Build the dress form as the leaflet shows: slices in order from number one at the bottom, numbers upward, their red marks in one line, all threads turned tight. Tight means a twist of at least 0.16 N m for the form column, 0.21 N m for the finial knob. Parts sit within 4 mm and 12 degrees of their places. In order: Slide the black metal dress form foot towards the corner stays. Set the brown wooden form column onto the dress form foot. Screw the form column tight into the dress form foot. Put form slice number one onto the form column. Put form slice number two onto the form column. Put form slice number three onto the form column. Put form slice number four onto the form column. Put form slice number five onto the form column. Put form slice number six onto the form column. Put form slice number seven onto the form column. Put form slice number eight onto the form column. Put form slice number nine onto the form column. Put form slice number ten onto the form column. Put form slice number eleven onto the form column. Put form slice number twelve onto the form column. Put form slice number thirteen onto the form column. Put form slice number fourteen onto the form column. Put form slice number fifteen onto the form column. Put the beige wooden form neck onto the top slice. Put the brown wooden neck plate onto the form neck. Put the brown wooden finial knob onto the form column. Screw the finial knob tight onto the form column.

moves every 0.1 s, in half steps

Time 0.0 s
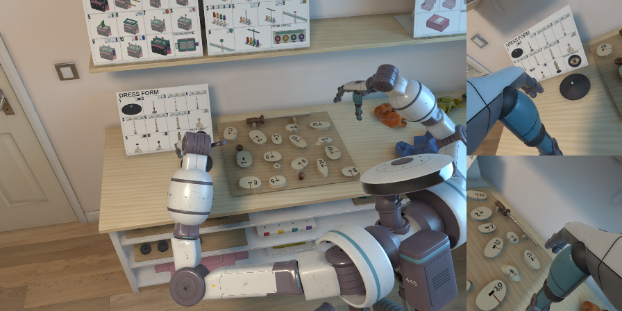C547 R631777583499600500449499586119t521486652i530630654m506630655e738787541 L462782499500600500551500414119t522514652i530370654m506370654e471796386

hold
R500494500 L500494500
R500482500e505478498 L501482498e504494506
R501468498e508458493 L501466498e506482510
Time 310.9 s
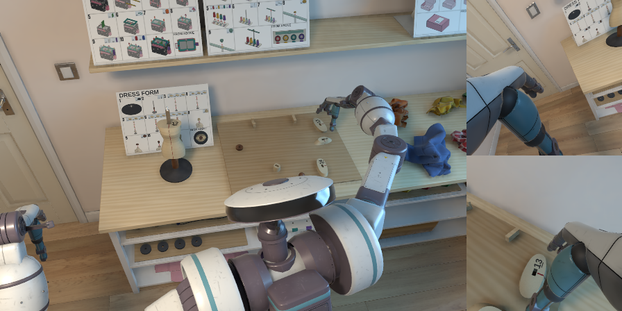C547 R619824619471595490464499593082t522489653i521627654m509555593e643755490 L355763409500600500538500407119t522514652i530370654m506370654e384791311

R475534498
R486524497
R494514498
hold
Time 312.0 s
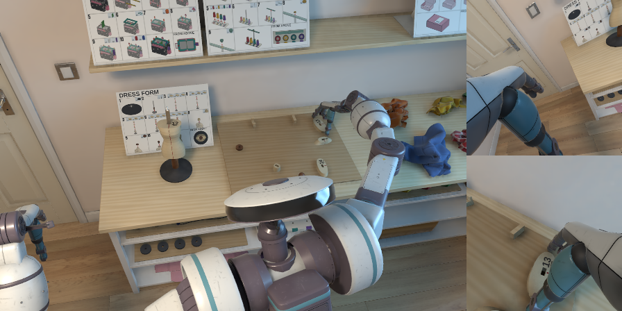C547 R614831618471595490464499593082t522489653i521627654m509555593e642758490 L355763409500600500538500407119t522514652i530370654m506370654e384791311

hold
hold
Rt499504501i500498501
Rt500507501i500495501
hold
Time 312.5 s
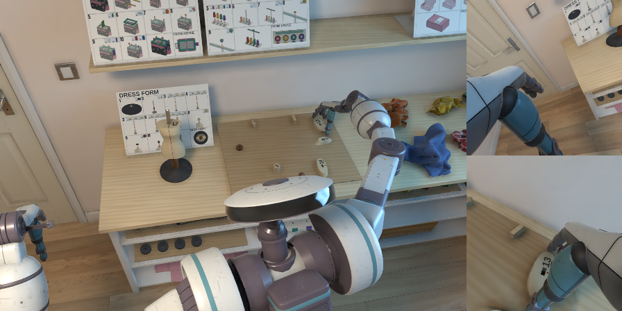C547 R614831618471595490464499593077t521492653i521624654m509555593e643758490 L355763409500600500538500407119t522514652i530370654m506370654e384791311

Rt500504500i500495500
Rt500499500i500497500
Rt500504501i500496501m500500499
Rt500511502i500491502m500499496
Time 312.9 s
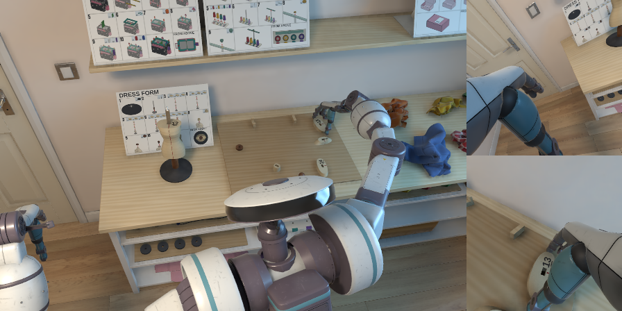C547 R614831618471595490464499593073t522494654i521620655m509555592e643758490 L355763409500600500538500407119t522514652i530370654m506370654e384791311

Rt500516502i501487502
Ri501487502m500500496
Ri501487502m500500496
Rm500500496
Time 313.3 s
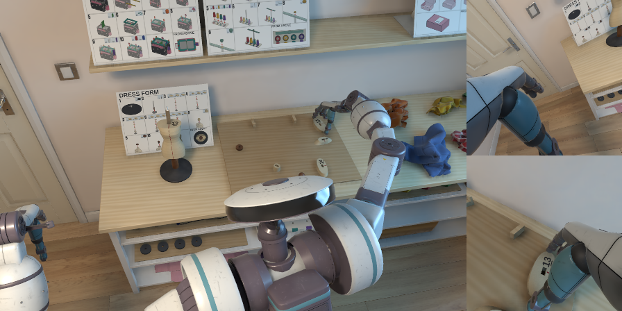C547 R614831618471595490464499593070t522496654i522619655m509554587e643758490 L355763409500600500538500407119t522514652i530370654m506370654e384791311

Rm500500496
Rm500500496
R500494500
R498464499m500500496
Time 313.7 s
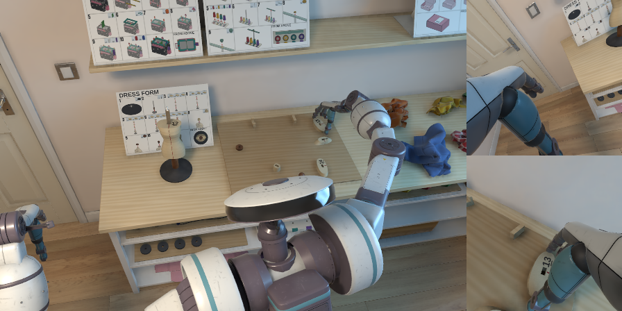C547 R614830618471595490464499593070t521497654i522620655m509554582e643758490 L355763409500600500538500407119t522514652i530370654m506370654e384791311

R495430496500502500500
R478418478500508500500e561444470
R457426458500512500500m500501499
R439442437500516500500
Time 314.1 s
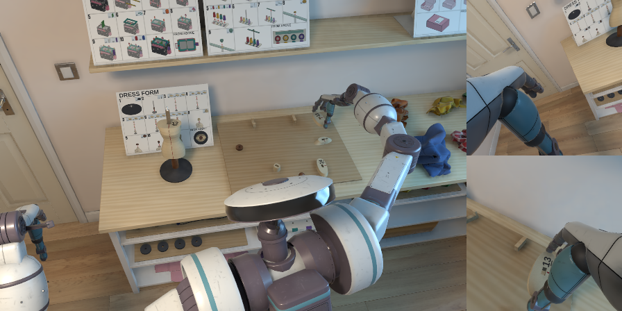C547 R611818615471595491468499595070t521497654i522620655m509554579e654748484 L355763409500600500538500407119t522514652i530370654m506370654e384791311

R424456426499520502500
R412464416499522502500
R407466412499524502500e548468457
R407464412499526502500e537470464
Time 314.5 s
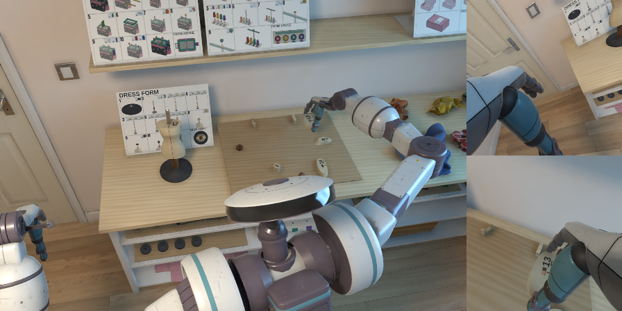C547 R593808597470595496485499599071t521497654i522620655m509555579e667740473 L355763409500600500538500407119t522514652i530370654m506370654e384791311

R407464412499530502500e526478473
R407466412499532502500e513488485
R407464412499532502500e503490497
R407468412498532499500e490490511
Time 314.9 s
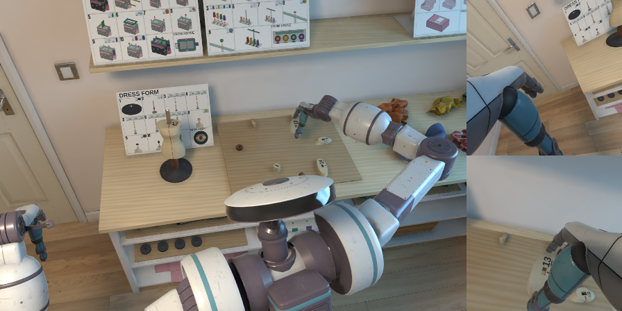C547 R576801581469595503505498600071t521497654i522620655m509555579e671736469 L355763409500600500538500407119t522514652i530370654m506370654e385791311

R405466413498534499500
R405462413498536499500t502513502i500486502
R405466413496536499500
R402464416496536499500e428480562
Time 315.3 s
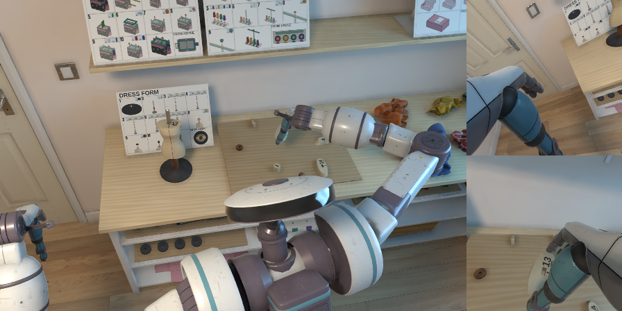C547 R557794562470595511530498595071t522496654i521619655m509555579e665735475 L355763409500600500538500407119t522514652i530370654m506370654e384791311

R398462421496538499500e410472573
R395458429499538497500e391468579
R391460434497538497500t499514501e371474583
R387452441497538497500e359468579
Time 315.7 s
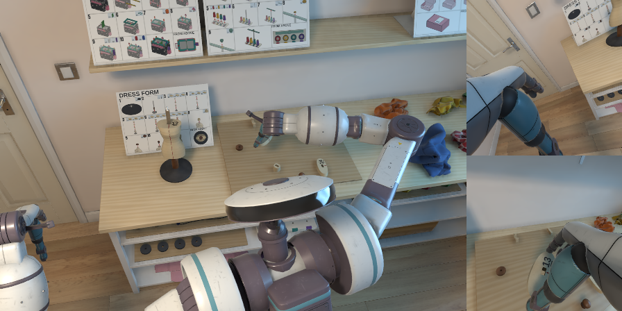C547 R536785547474595519554498584071t523496654i521619655m509555579e645729490 L355763409500600500538500407119t522514652i530370654m506370654e384791311

R386454445497538497500e347472573
R381446453496538499500e336442561
R381452458497538497500e328402539 Le500502500
R379442465497536497500e326364515
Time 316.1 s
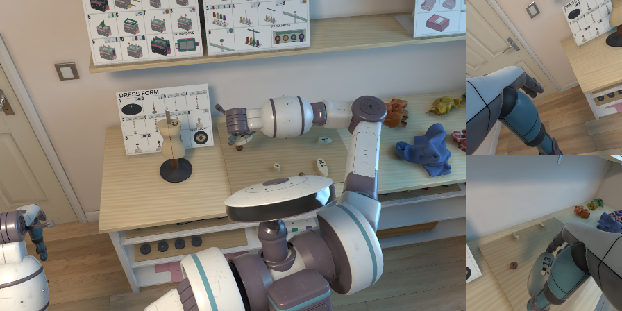C547 R510774535480595525577499563071t522496654i521619655m509555579e613717502 L355763409500600500538500407119t522514652i530370654m506370654e384791311

R379440472497536497500e324354491
R379438476496534499500e325356468
R381438479498532499500e329370451
R382438479500532500500e335392438
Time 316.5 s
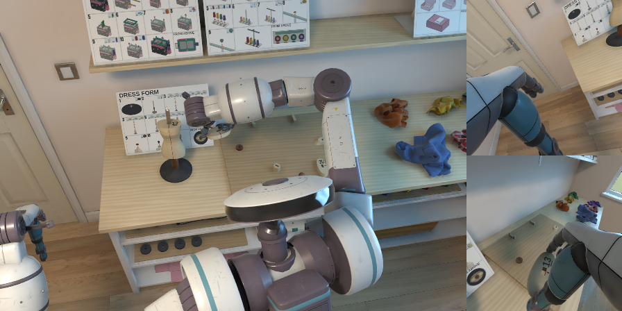C547 R486762530488595528591499542071t522496654i521619655m509555579e577688497 L355763409500600500538500407119t522514652i530370654m506370654e384791311

R382438479500530500500e346432442
R382440479500528500500e356472451
R384442480500526500500e364494454
R384444482500524500500e364500446
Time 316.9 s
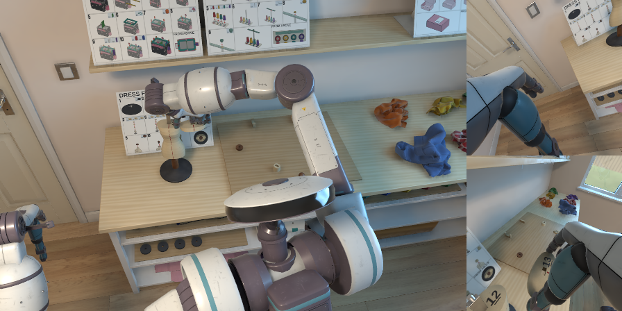C547 R461749526495595530598499521071t522496654i521619655m509555579e546679486 L355763409500600500538500407119t522514652i530370654m506370654e384791311

R384444480500520500500e365510442
R393446481502516501500e375506433
R410456485502514501500e387498422
R440470490502508501500e424494437
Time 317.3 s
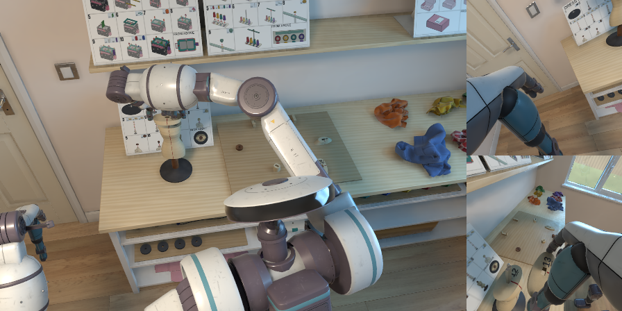C547 R439738522499595530600498508071t522496654i521619655m509555579e519680472 L355763409500600500538500407119t522514652i530370654m506370654e384791311

R474486495e468494468
hold
hold
R503500503
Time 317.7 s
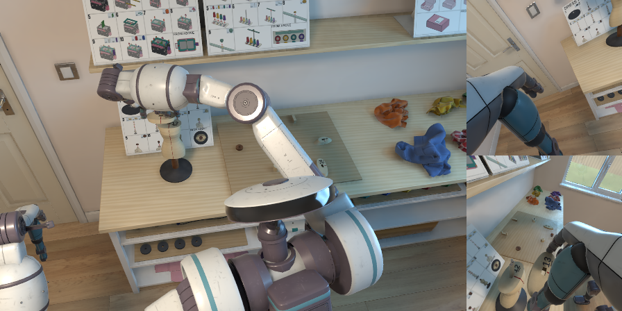C547 R436736521499595530600499507071t522496654i521619655m509555579e514680468 L356763409500600500538500407119t522514652i530370654m506370654e384791311

hold
hold
R499500497
hold
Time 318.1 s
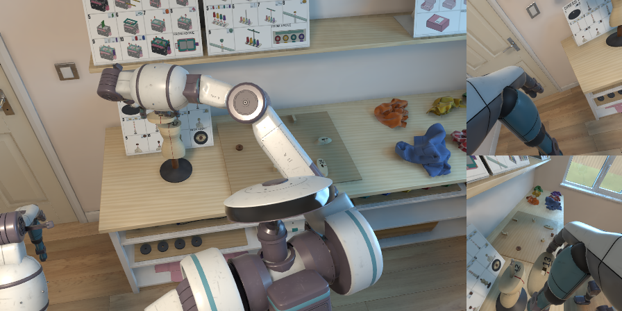C547 R436736521499595531600499507071t522496654i521619655m509555579e514679468 L355763409500600500538500407119t522514652i530370654m506370654e384791311

R500500500
hold
hold
R502500530
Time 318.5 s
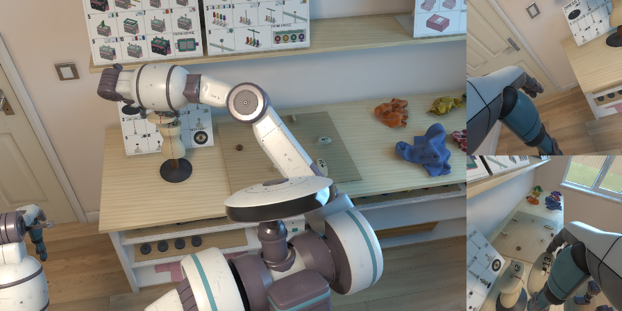C547 R436736522499595531600499507071t522496654i521619655m509555579e514680468 L355763409500600500538500407119t522514652i530370654m506370654e384791311

R505500561498500499500
R507502580
R505502578498498499500
R506504563
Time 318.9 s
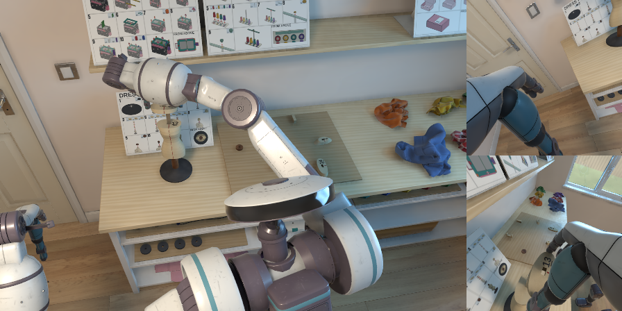C547 R437737537499596528600498508071t522496654i521619655m509555579e511687470 L355763409500600500538500407119t522514652i530370654m506370654e384791311

R504508544
R502514524
R501520511
R501526504
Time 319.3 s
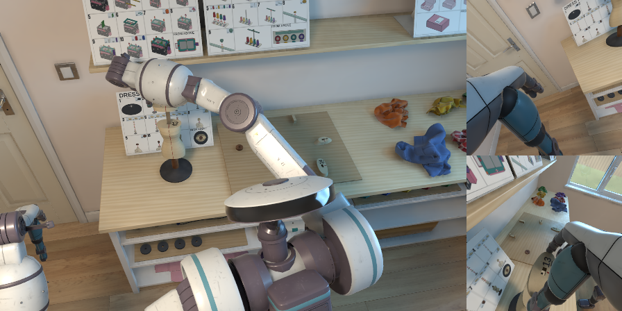C547 R437740542499596529600498508071t522496654i521619655m509555579e509692471 L355763409500600500538500407119t522514652i530370654m506370654e384791311

R499528502500500500500e508518515
R500528500e506522519
R500530500e506518515
R500534500e503520516
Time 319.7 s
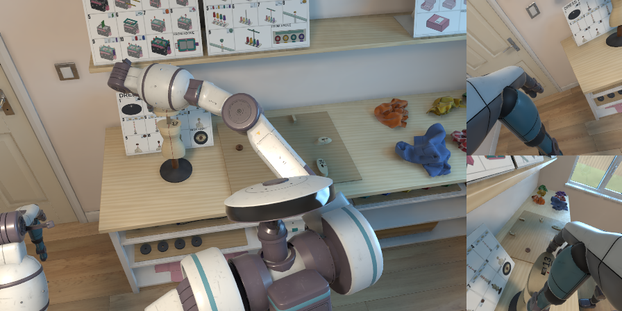C547 R438746542499596528600498508071t522496654i521619655m509555579e511695474 L355763409500600500538500407119t522514652i530370654m506370654e384791311

R500542500e506526519
R500552500e509532522
R499556502e508536522
R500550500t499514502i501487502e506532519
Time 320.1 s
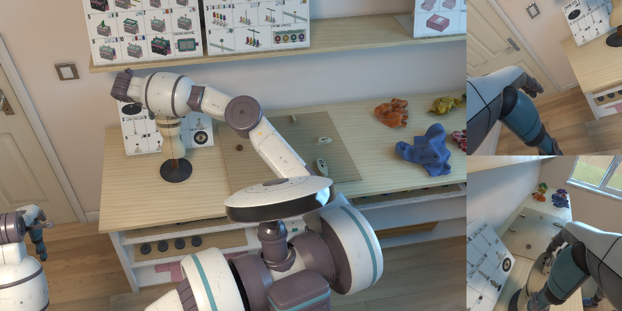C547 R438757542499596529600498508071t522497654i521619655m509555579e512702478 L355763409500600500538500407119t522514652i530370654m506370654e384791311

R498540499e504528514
R499522497
hold
R500500500
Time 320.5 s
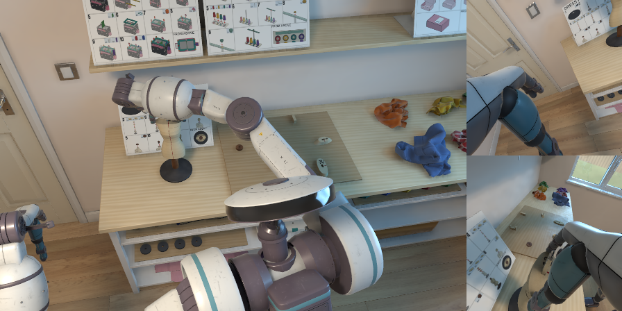C547 R437761542499596529600499508071t521497654i522620655m509555579e513705480 L355763409500600500538500407119t522514652i530370654m506370654e384791311

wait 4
R502502501
hold
hold
hold
Rt500507501i500493501
R500502500t501500500i500499500
Rt500499500i500501500
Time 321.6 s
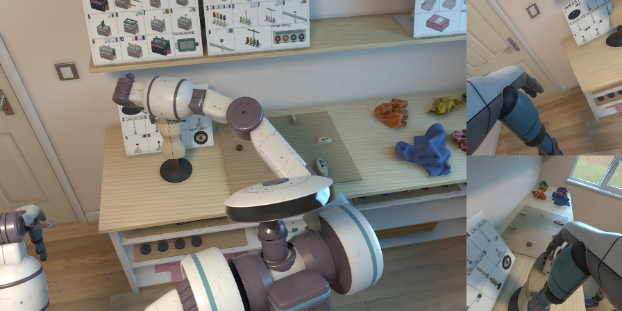C547 R438761542499596529600499508072t521496654i522620655m509555579e514705481 L355763409500600500538500407119t522514652i530370654m506370654e384791311

R501496498
R500478487t499500500i500501500e501476492
R501460471t500499500e508456488
R504458444t500496499i500504499m500500501e515442488
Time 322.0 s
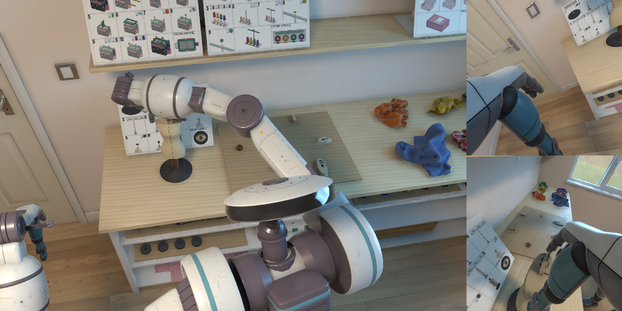C547 R438757539499596529600499508074t521495654i522622655m509555579e514700479 L355763409500600500538500407119t522514652i530370654m506370654e384791311

R507468424t500495499i500505499m500499507e522442491
R505476415m500498509e520446490
R505480423m500499509e516454489
R503490453t500499500m500500507e509474492
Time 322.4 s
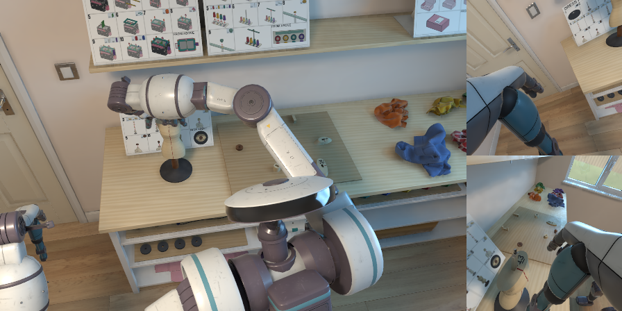C547 R439751523499595530600499508080t521490653i522627654m509553588e519689477 L355763409500600500538500407119t522514652i530370654m506370654e384791311

R501496484
Rm500501503
hold
R505504497498498499500t500504501i500495501
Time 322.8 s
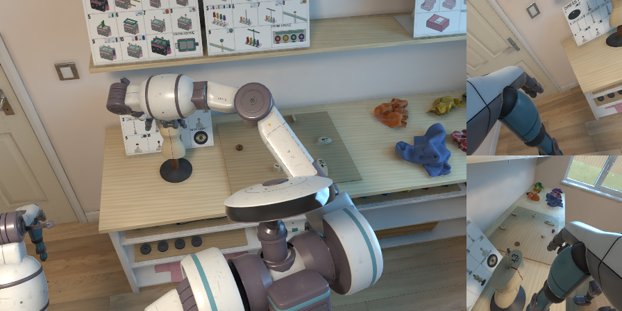C547 R439751521499596529600498508081t521489653i522627654m509554592e519688477 L355763409500600500538500407119t522514652i530370654m506370654e384791311

R537516491498490499500t500507501i500492501e551504536
R574530487500480500500t500510500i500490500e600510567
R606542487500468500500t500511500i500490500
R619548485497460501500t500510500i500490500
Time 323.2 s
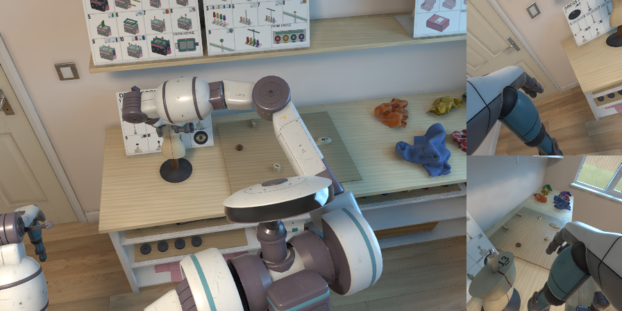C547 R452757519496596529598498522065t521500653i522614655m509555593e537688487 L355763409500600500538500407119t522514652i530370654m506370654e384791311

R623548480496454499500t500510500i500490500
R620548477496450499500t500510500i500490500e652488536
R620548477496444499500t500509500i500495500e658490526
R621550479496442499500t500503500i500497500
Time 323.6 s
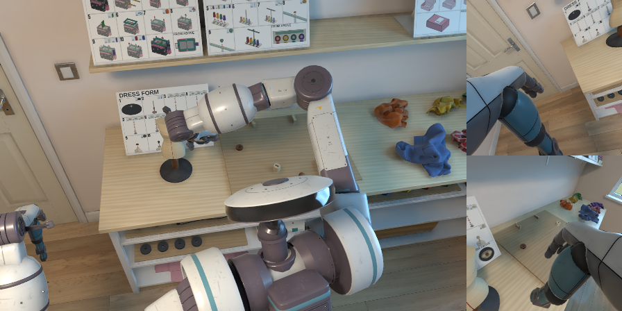C547 R477767514486596524583498556047t521512653i522603655m509555593e569686495 L355763409500600500538500407119t522514652i530370654m506370654e385791311

R624550483499438497500t500502500
R623550485499436497500t500501500i500495500e682524500
R614546488496438499500t500499500i500499500e686530487
R606542491496442499500t500502500i500498500e682542475
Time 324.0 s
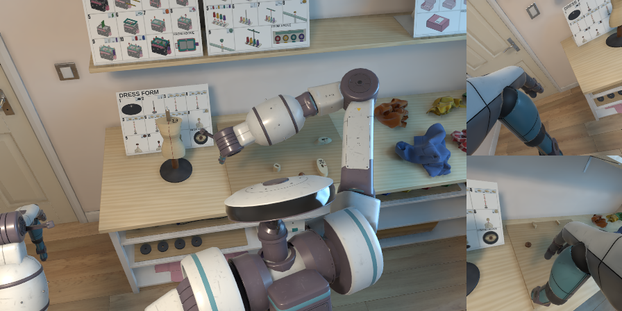C547 R502777511478596515550498587044t521513653i522600655m509555593e607690496 L355763409500600500538500407119t522514652i530370654m506370654e385792311

R598538497498444499500t500501500i500502500e677552463
R594538502498446499500e675560449
R592536508500446500500e672568433
R592536516500448500500e668578421
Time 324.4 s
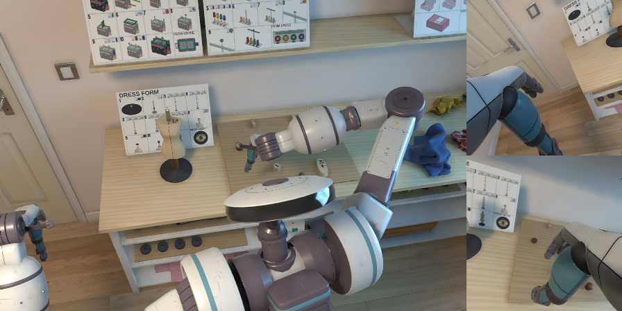C547 R521785510475597505511498599044t521514653i522601655m509555593e643702486 L355763409500600500538500407119t522514652i530370654m506370654e385792311

R592532522500448500500e655580409
R590532526498448499500e641580402
R585532531497450501500
R580530533497452501500e593582413
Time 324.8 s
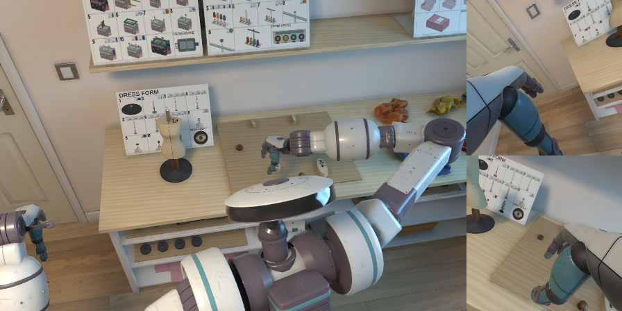C547 R540792514476597495473499596044t521514653i522601655m509555593e671718467 L355763409500600500538500407119t522514652i530370654m506370654e385791311

R578526539500454500500e572576425
R576526543500456500500e555562438
R574524544500456500500e539544454
R574526544498458499500e525530468
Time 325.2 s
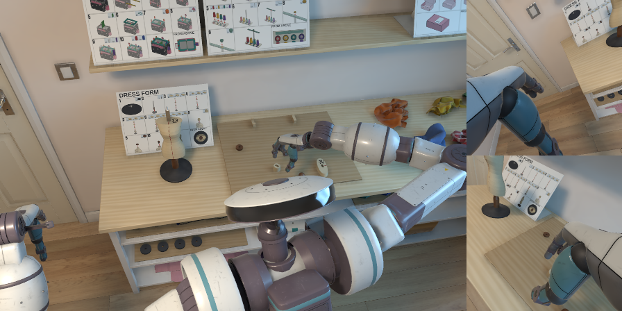C547 R555797521480597488443498582044t521514653i522601655m509555593e683731453 L355763409500600500538500407119t522514652i530370654m506370654e384791311

R573524548500458500500
R570522549499458502500
R573524548500458500500
R578526551501456498500
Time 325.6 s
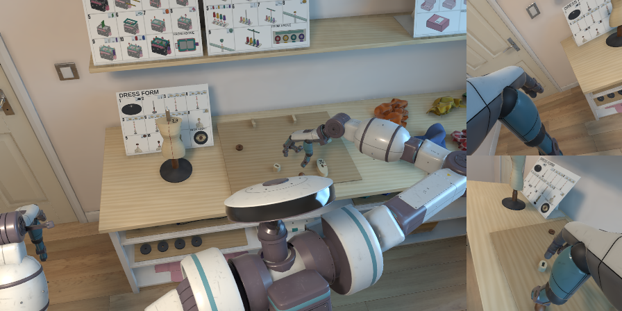C547 R571802531484597483421498561044t521514653i522601655m509555593e685734451 L355763409500600500538500407119t522514652i530370654m506370654e384791311

R585528554501452498500
R592530560501452498500
R601534564499452497500
R604538567499454497500
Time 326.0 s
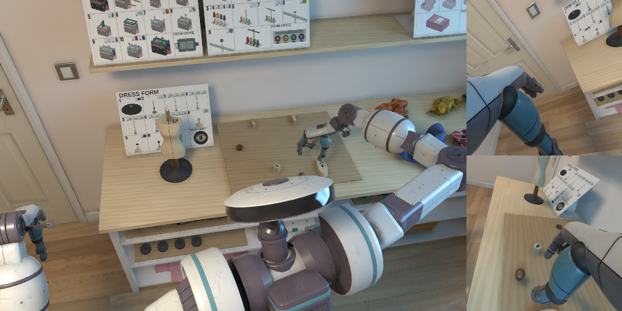C547 R590808543491597479405498531044t521514653i522601655m509555593e681734457 L355763409500600500538500407119t522514652i530370654m506370654e384791311

R603540564499458497500
R580550550499470497500
R549562529499482497500
R521550511
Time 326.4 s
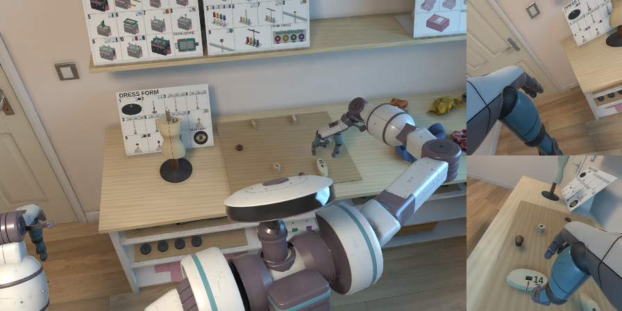C547 R607819553495597478400497509044t521514653i522601655m509555593e673737467 L355763409500600500538500407119t522514652i530370654m506370654e384791311

R505524504501496496500
hold
hold
R495516484i500499500e506496494
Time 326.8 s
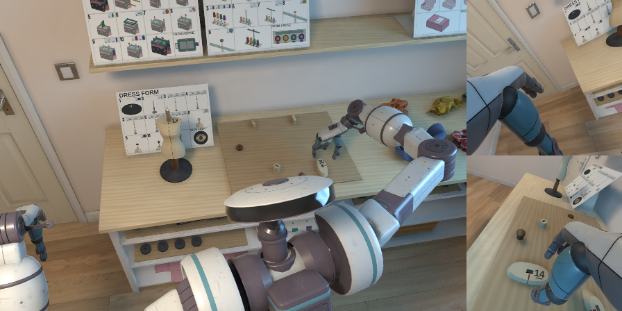C547 R608822554496597478400498507044t521514653i522601655m509555593e672737468 L355763409500600500538500407119t522514652i530370654m506370654e384791311

R491534470501498498500t500504500i500496500e510502489
R491540470t500505500i500495500e510506489
R493532477500498500500i500495500e503504497
R494526485t500504500i500495500
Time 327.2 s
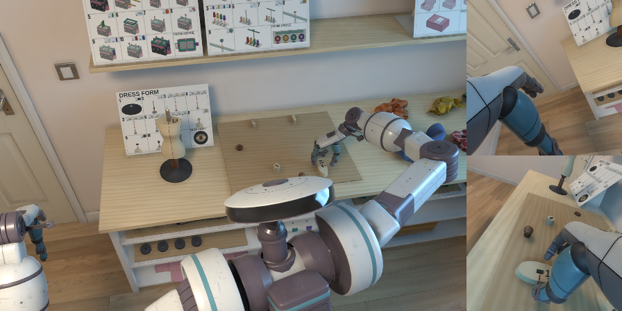C547 R606828548498598478400499506038t521518653i522597655m509555593e674738466 L355763409500600500538500407119t522514652i530370654m506370654e384791311

R496514494t500504500i500495500
Rt500504500i500495500
Rt500504500i500495500
Rt500504500i501495500
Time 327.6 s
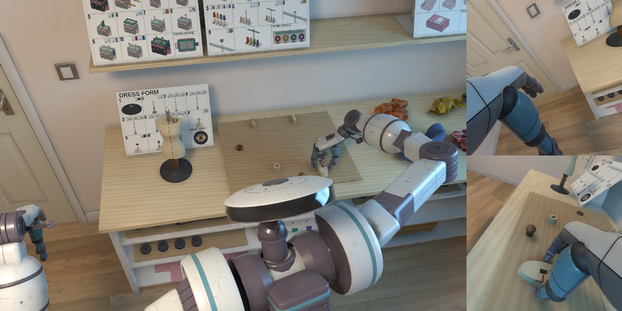C547 R606831547497598478400499506030t521523653i522591655m509555593e674738466 L355763409500600500538500407119t522514652i530370654m506370654e384791311

Rt500504500i501495500
Rt500505500i500495500
Rt500505500i500495500
Rt500503499i500497499
Rt500508498i501492498m500500497
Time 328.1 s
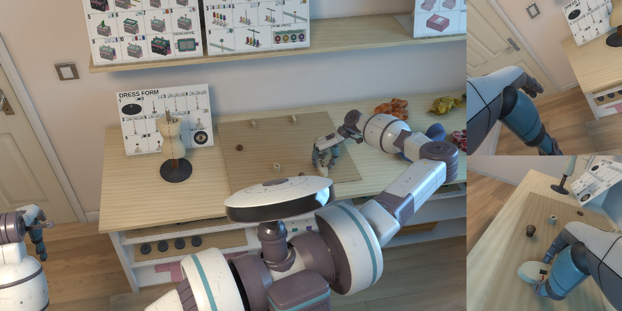C547 R606831547497598478400499506024t521526653i522586655m509555593e674738466 L355763409500600500538500407119t522514652i530370654m506370654e384791311

Rt501513497i502487497m500499496
Rt501514497i502487497
R500494500t501514497i502486497m500500496
R499464502m500500496
